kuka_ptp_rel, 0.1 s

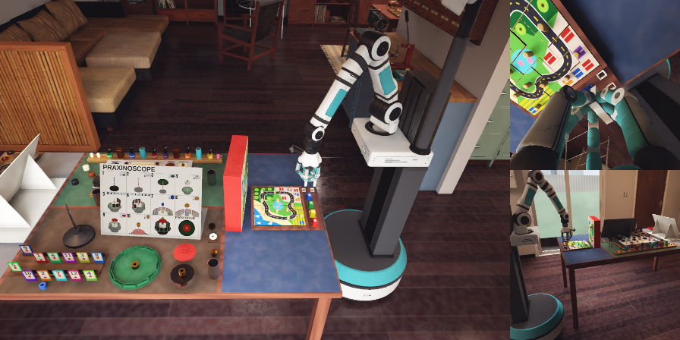R joints -26 22 128 1 29 -152, 424 183 885, 1 1 -100, -100 4 0, 15, tips 0 -13 144, 13 -3 146, 13 12 144, -12 11 144, -12 -3 145. Torso joints 689. Base. Camera 714 1437 1880, -3 -80 -60, -100 2 2

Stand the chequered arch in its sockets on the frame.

PTP_REL {A1 0.47, A2 1.37, A3 0.01, A4 -0.06, A5 -1.33, A6 -1.24}
GRIP(0.0)
SET_index({index_x -1.0, index_y -1.2, index_z -1.0})
SET_middle({middle_x -0.1, middle_y 0.9, middle_z 0.0})
